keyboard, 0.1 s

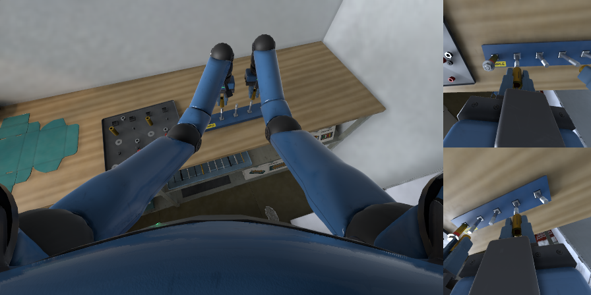R 146 607 600, 0 100 0, 100 0 8, 20. L 2 609 556, 0 100 0, 100 0 8, 20. Base. Camera 756, 0 88 47, 100 0 0

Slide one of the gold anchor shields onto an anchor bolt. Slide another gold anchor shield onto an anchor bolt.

R> f7 x20 L> a1 f6 x20
